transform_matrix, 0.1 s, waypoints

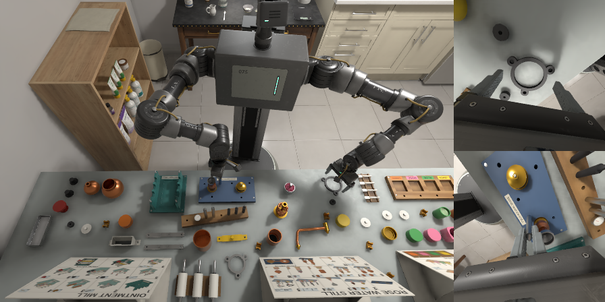R 416 -125 120, 0 0 -100, 99 -12 0, 13. L 344 433 45, 0 0 -100, -80 -60 0, 104. Base. Camera 911 -43 1090, -54 -6 -84, -12 99 1
right matrix: 0.125 0.992 -0.002 0.416 0.992 -0.125 -0.004 -0.125 -0.004 -0.001 -1.000 0.120; gripper: 0.013
left matrix: 0.603 -0.798 0.000 0.344 -0.798 -0.603 0.003 0.433 -0.002 -0.001 -1.000 0.045; gripper: 0.104
base: 0.000 0.000 0.000

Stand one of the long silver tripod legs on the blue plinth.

right matrix: 0.125 0.992 -0.001 0.416 0.992 -0.125 -0.001 -0.125 -0.001 -0.001 -1.000 0.115; gripper: 0.000
left matrix: 0.603 -0.798 0.000 0.344 -0.798 -0.603 0.002 0.433 -0.002 -0.001 -1.000 0.045
base: 0.000 0.000 0.001
